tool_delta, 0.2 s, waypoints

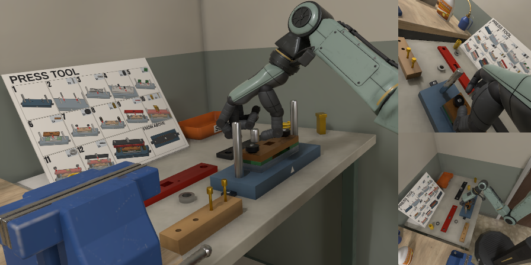R 95 219 763, 0 100 0, -97 0 24, 22, tips 22 28 129, 22 85 130, 8 52 89, -14 49 80. Base. Camera 306, -2 24 97, 100 8 0

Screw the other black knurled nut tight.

R506501512500500499500t500501500i500499500m500500500r500500500 B500500500
